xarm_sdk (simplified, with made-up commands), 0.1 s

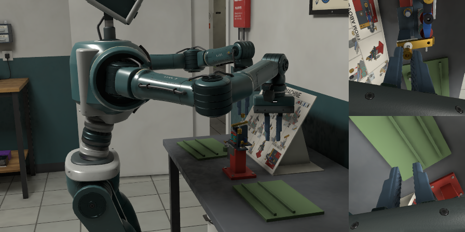R 469 -287 1039, 0 -1 -100, -95 32 0, 18. L 468 -28 1061, 0 0 -100, -95 30 0, 13. Base. Camera -25 -1442 1379, 17 96 -22, 98 -18 -3
right.set_servo_cartesian([469.2, -287.1, 1038.6, -179.9, -0.7, -108.5])
right.set_gripper_position(141)
left.set_servo_cartesian([468.5, -28.3, 1060.9, -179.9, 0.3, -107.3])
left.set_gripper_position(100)
base.move(0.0, 0.0, 0.0)

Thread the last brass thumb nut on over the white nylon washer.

right.set_servo_cartesian([469.3, -286.8, 1038.7, -179.9, -0.7, -108.5])
left.set_servo_cartesian([468.5, -28.3, 1055.9, -179.9, 0.3, -107.3])
left.set_gripper_position(74)
